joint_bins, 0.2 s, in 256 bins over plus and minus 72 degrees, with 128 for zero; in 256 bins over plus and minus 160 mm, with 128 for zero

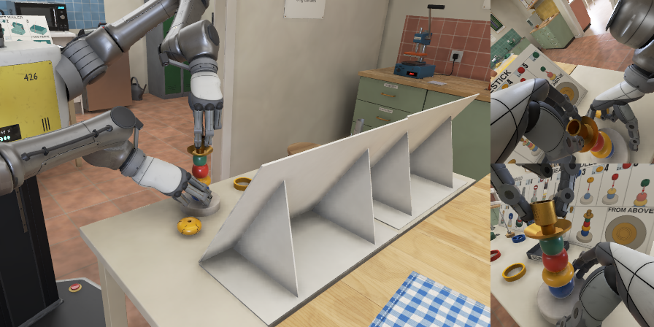R joints 78 36 -70 112 -141 60 -65, 558 129 41, 2 65 -76, 100 0 3, 77, tips 11 4 134, 26 98 136, 7 97 135, -11 44 71. L joints 128 73 -122 130 89 -30 39, 573 153 176, 1 0 -100, -73 68 0, 19, tips 15 -30 134, 27 -66 136, 6 -64 135, -11 -47 60. Torso joints 637. Base. Camera 1055 -493 473, -45 80 -40, 86 51 5

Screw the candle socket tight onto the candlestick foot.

128 128 128 128 128 128 128 192 128 128 128 128 128 128 128 129 128 128 128 128 128 128 128 128 128 128 128 14 127 145 133 131 116 132 128 121 130 128 128 128 128 128 128 128
